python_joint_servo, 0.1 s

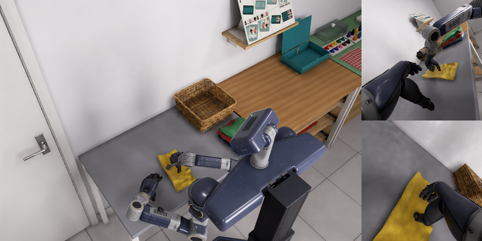R joints -14 29 -38 75 -15 -78 60, 516 36 824, 2 0 -100, 99 -16 2, 43, tips 15 18 124, 21 76 125, 4 76 125, -12 77 122, -28 79 109. L joints 13 9 32 102 66 -108 -76, 406 235 934, 28 -42 -86, -50 71 -50, 96, tips 15 9 124, 21 -103 125, 4 -103 126, -12 -104 122, -27 -100 104. Torso joints 617. Base. Camera -398 676 2389, 55 -41 -73, -60 -80 0
right.servo_j([-0.238, 0.510, -0.659, 1.304, -0.270, -1.367, 1.055])
right.gripper.move(0.043)
right.move_thumb(0.015, 0.018, 0.124)
right.move_index(0.021, 0.076, 0.125)
right.move_middle(0.004, 0.076, 0.125)
right.move_ring(-0.012, 0.077, 0.122)
right.move_little(-0.028, 0.079, 0.109)
left.servo_j([0.230, 0.159, 0.559, 1.776, 1.159, -1.882, -1.320])
left.gripper.move(0.096)
left.move_thumb(0.015, 0.009, 0.124)
left.move_index(0.021, -0.103, 0.125)
left.move_middle(0.004, -0.103, 0.126)
left.move_ring(-0.012, -0.104, 0.122)
left.move_little(-0.027, -0.100, 0.104)
torso.move(0.617)
base.move(0.000, 0.000, 0.000)

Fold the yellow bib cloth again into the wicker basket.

right.servo_j([-0.239, 0.506, -0.660, 1.292, -0.274, -1.354, 1.061])
right.gripper.move(0.044)
right.move_thumb(0.015, 0.017, 0.124)
left.move_ring(-0.012, -0.103, 0.122)
left.move_little(-0.028, -0.102, 0.104)
